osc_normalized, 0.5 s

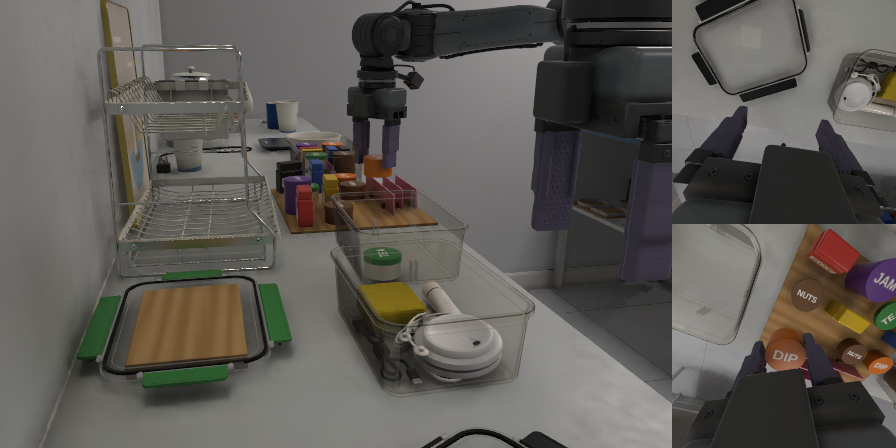R 380 -265 122, 0 -1 -100, 58 -81 1, 51. L 419 409 197, 0 0 -100, 0 -100 0, 94. Base. Camera 674 758 324, -20 -93 -29, -98 21 0

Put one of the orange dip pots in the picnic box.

[-0.039, 0.680, 0.000, -0.004, 0.012, 0.229, -0.01, 0.000, 0.000, 0.000, 0.000, 0.000, 0.000, -1.00, 0.000, 0.000, 0.000]
